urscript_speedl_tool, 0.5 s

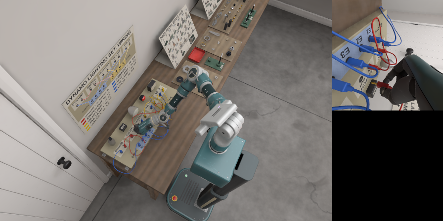R -168 1415 604, -74 58 35, -44 -2 -90, 1, tips 15 35 124, 16 56 125, 7 45 63, -10 43 56, -22 42 51. Base. Camera 1482, 2 89 46, 100 -2 0

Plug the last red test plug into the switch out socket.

speedl(in_tool([0.010, 0.001, 0.008, 0.00, 0.00, 0.01]), a=5)
rq_move(254)
set_thumb([0.001, -0.016, 0.005])
set_index([-0.003, 0.017, 0.006])
set_middle([0.000, 0.000, 0.000])
set_ring([0.000, 0.000, 0.000])
set_little([0.001, -0.002, 0.002])
set_base([0.000, 0.000, 0.000])
